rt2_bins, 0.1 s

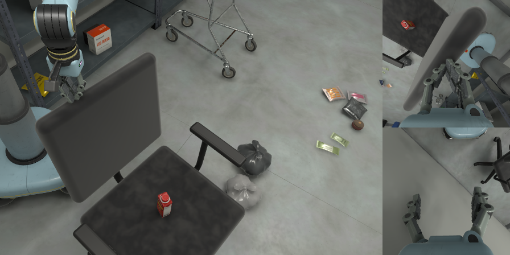R 505 -242 1047, -5 0 -100, 0 100 0, 104. L 347 319 966, -1 0 -100, -36 -93 0, 0. Camera 954 409 1622, -56 23 -80, 24 96 12

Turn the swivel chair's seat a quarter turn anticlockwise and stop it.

0 128 128 128 128 128 128 0 128 128 128 128 128 128 255
